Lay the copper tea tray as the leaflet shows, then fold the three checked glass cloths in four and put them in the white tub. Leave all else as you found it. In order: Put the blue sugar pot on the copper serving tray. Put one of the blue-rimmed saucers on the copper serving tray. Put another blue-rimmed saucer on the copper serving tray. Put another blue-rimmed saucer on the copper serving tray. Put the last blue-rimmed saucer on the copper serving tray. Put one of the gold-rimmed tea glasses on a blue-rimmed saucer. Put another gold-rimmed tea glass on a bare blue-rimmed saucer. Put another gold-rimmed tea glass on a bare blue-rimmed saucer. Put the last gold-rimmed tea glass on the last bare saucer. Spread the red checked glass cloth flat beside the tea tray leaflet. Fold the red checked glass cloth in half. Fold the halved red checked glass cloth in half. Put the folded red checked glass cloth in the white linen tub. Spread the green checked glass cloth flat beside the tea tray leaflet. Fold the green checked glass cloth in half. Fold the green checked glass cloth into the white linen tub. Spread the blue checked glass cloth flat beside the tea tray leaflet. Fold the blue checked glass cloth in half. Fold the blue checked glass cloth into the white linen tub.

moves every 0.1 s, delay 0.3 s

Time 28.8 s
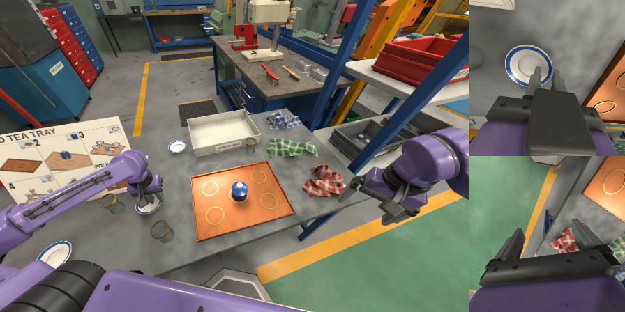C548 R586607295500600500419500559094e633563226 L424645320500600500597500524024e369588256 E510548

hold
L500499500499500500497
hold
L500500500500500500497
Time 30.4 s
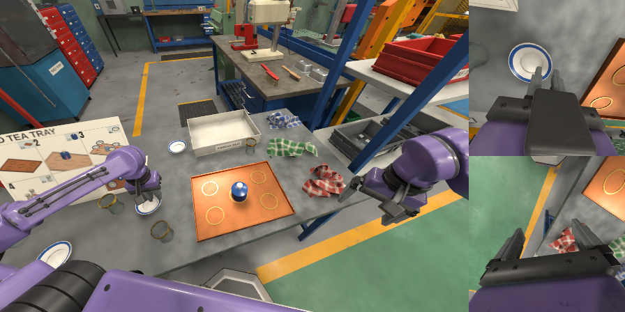C548 R586607295500600500419500559094e633563226 L424642320500600500597500524021e369588257 E510548

L499503501
L499506501
L499510501
L499515500500500500503e500505498
L499518500
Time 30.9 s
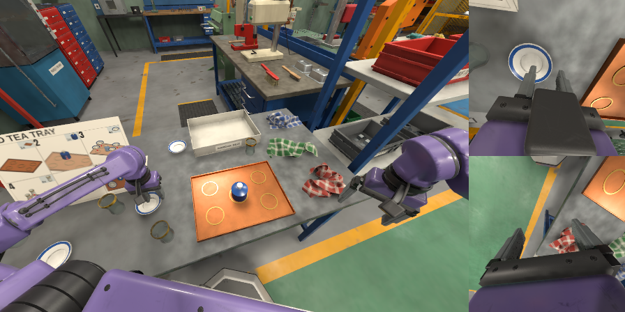C548 R586607295500600500419500559094e633563226 L424642320500600500597500524042e369588256 E510548

L500518500
L500515500
L500512500
L500508500
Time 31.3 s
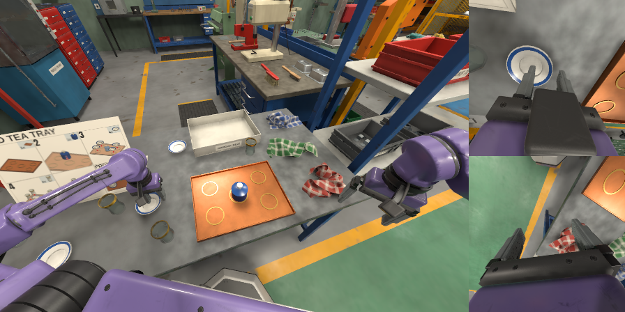C548 R586607295500600500419500559094e633563226 L424646320500600500597500524045e369588256 E510548

hold
L500502500
hold
hold
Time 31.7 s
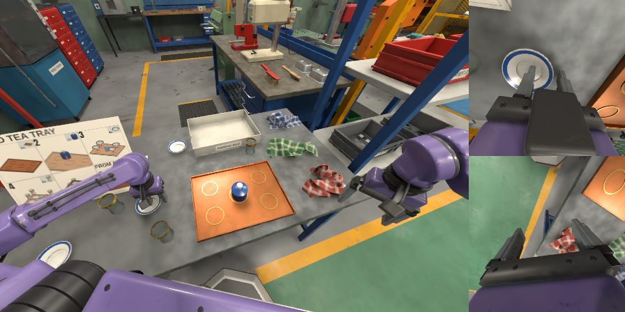C548 R586607295500600500419500559094e633563226 L424650320500600500597500524045e369588257 E510548

L501500500500500500497
hold
L500500500500500500497
hold
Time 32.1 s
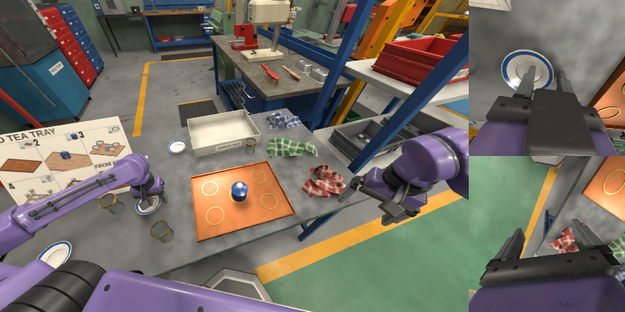C548 R586607295500600500419500559094e633563226 L424650320500600500597500524043e369588257 E510548

L500500500500500500497
hold
L500500500500500500497
hold
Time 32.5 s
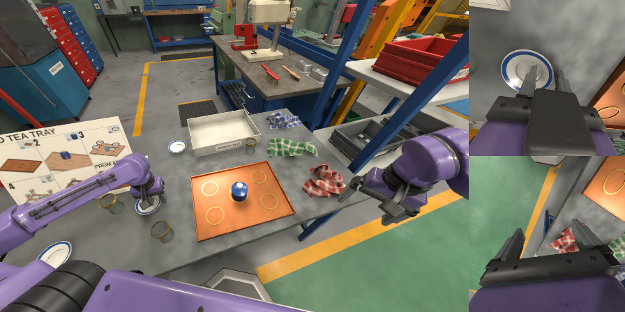C548 R586607295500600500419500559094e633563226 L424650320500600500597500524036e369588257 E510548

L500500500500500500497
hold
L500500500500500500497
hold
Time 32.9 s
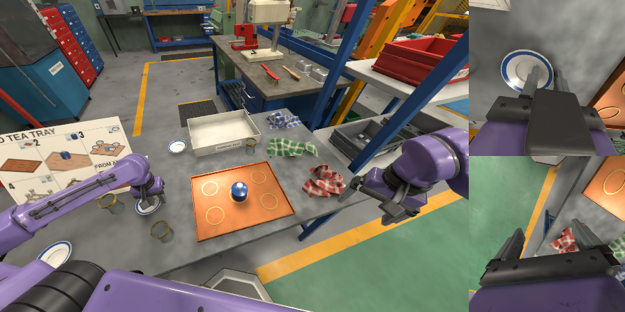C548 R586607295500600500419500559094e633563226 L424650320500600500597500524030e369588257 E510548

L500500500500500500497
hold
L500500500500500500497
hold
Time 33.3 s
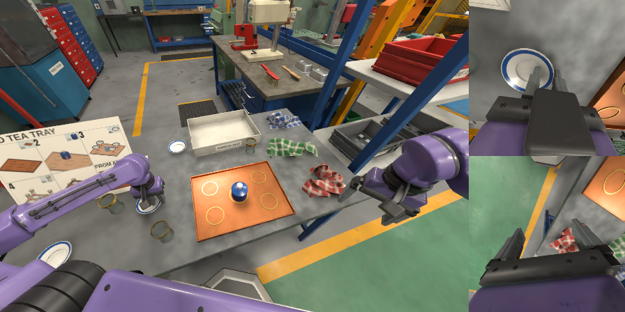C548 R586607295500600500419500559094e633563226 L424650320500600500597500524026e369588257 E510548

L500500500500500500497
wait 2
L500496499500500500497
L500492499
L500486500
L500481500
L500480500
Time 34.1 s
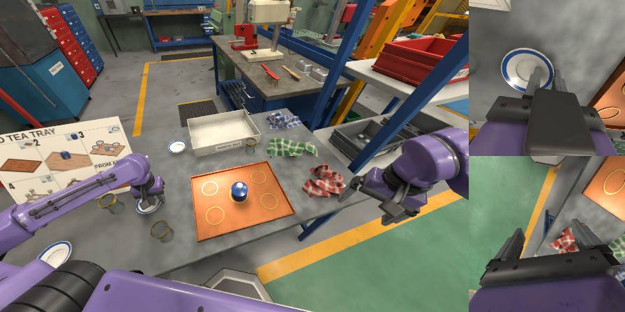C548 R586607295500600500419500559094e633563226 L424650320500600500597500524026e369588257 E510548

L500483500500500500497
L500489500
hold
hold
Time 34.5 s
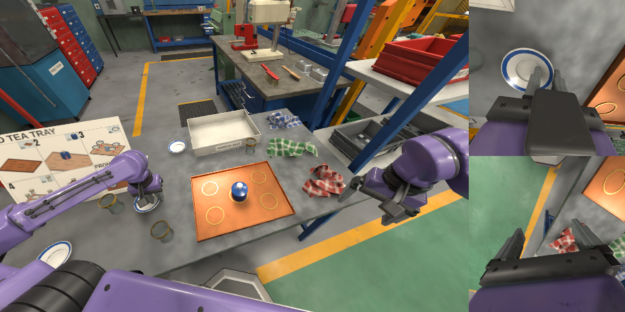C548 R586607295500600500419500559094e633563226 L424646320500600500597500524026e369588257 E510548

hold
hold
L504497503
L509494507
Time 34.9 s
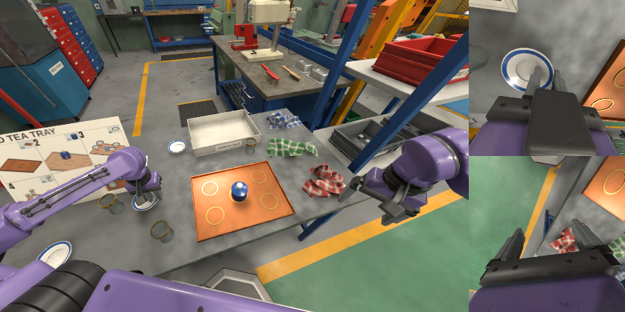C548 R586607295500600500419500559094e633563226 L424643320500600500597500524026e369588256 E510548

L518488513
L526483519
L535481524
L542482527
L549486528
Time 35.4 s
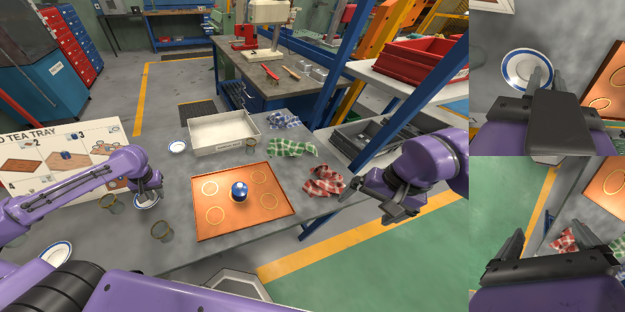C548 R586607295500600500419500559094e633563226 L426642322500600500597500524026e370583260 E510548

L555491528
L560495527
L562498526e553469550
L564499525e554479547
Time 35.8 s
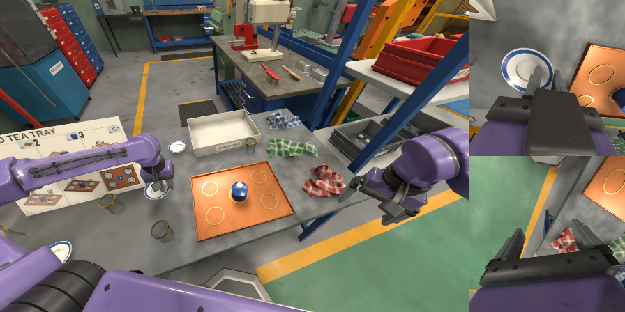C548 R586607295500600500419500559094e633562226 L436636329499600499597501524026e376561275 E510548

L564500525
L564500525
L563500525
L563500525e556499531
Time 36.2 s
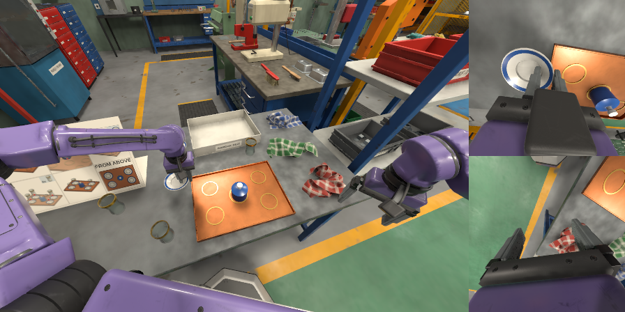C548 R586607295500600500419500559094e633562226 L453635337499600499597501524026e392549291 E510548

L563500523e555504528
L564500520e555506524
L565500515e556507521
L566501510e556507517
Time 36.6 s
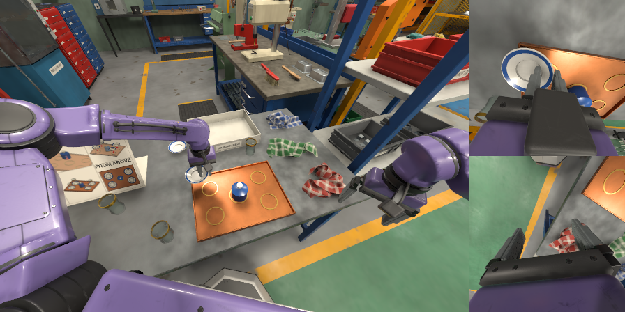C548 R586607295500600500419500559094e633563226 L472635345499600499597501524026e409546302 E510548

L566501506e556508513
L567501504e557511510
L567502503e557513507
L567502503e558516504
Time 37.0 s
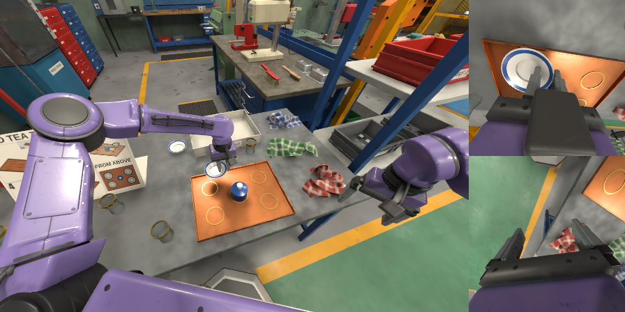C548 R586607295500600500419500559094e633562226 L490636351499600499597501524026e426548309 E510548

L566502503e558518501
L563503502501500499497e556519498
L558505501e552522496
L548509500
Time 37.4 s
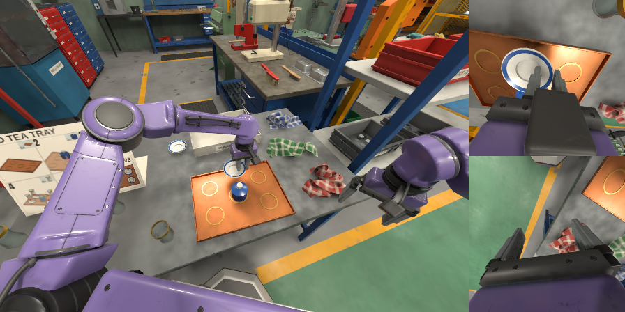C548 R586607295500600500419500559094e633562226 L510636352499600499597501524026e443551312 E510548

L538512499
L526512499
L517510500
L509506500500500500500
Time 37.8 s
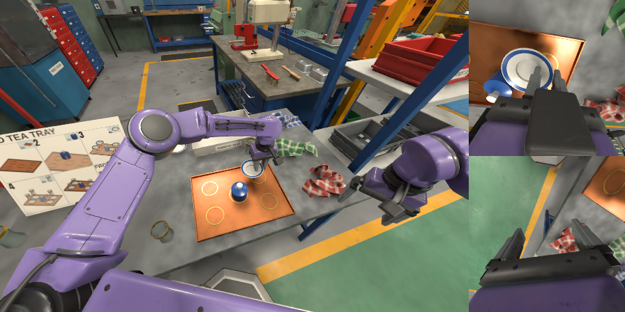C548 R586607295500600500419500559094e633562226 L528637353500600500597500524026e459557312 E510548

hold
hold
hold
hold
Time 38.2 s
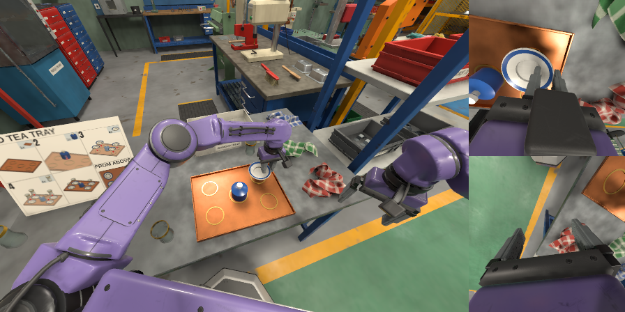C548 R586607295500600500419500559094e633562226 L535641353500600500597500524026e466562311 E510548

L500502500
L499506500
L499511500
L498515499
L498515499
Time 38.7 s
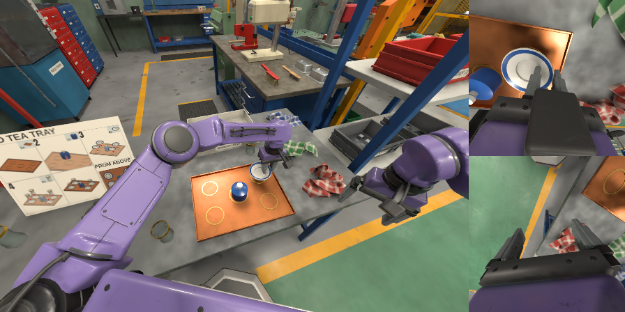C548 R586606295500600500419500559094e633562226 L535641353500600500597500524026e467562310 E510548

L498514499
L499512499
L500510500
L500508500
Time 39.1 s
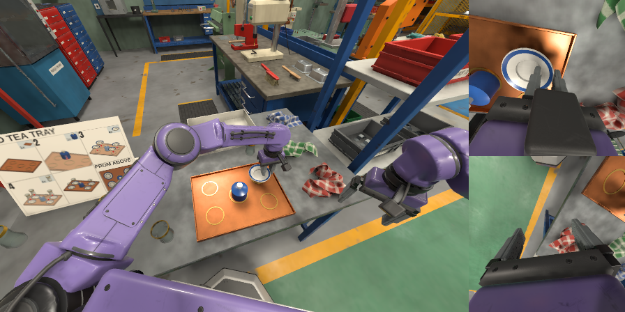C548 R586607295500600500419500559094e633562226 L535645353500600500597500524026e467564311 E510548

hold
hold
hold
L500501499
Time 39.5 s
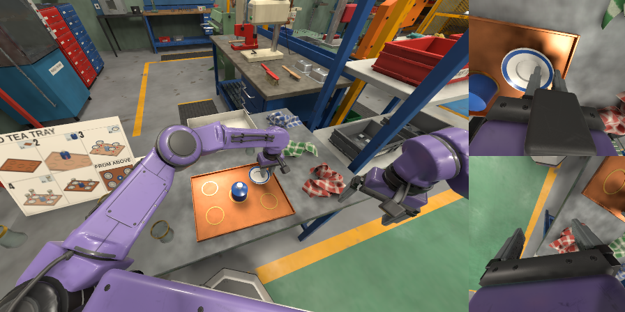C548 R586607295500600500419500559094e633562226 L535648353500600500597500524026e467565311 E510548

hold
hold
L500500500
L500500500500500500514
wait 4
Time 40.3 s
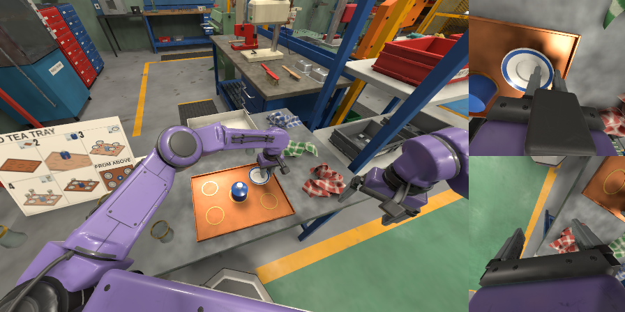C548 R586607295500600500419500559094e633562226 L535649353500600500597500524026e468566311 E510548

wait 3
L500495500
L500490500
L500479500
L499470500e494486500
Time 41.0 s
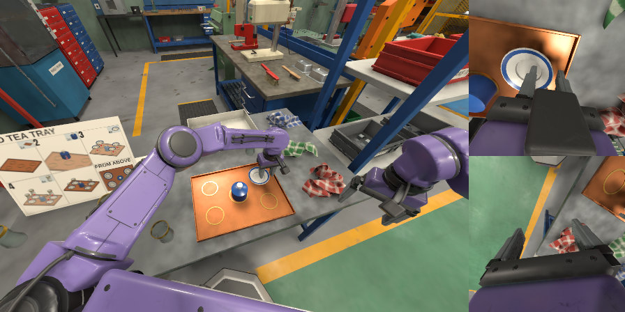C548 R586607295500600500419500559094e633562226 L535649353500600500597500524040e468566311 E510548

L495463501500499500500
L489461501500498500500
L476466502500495500500
L462474503500492500503
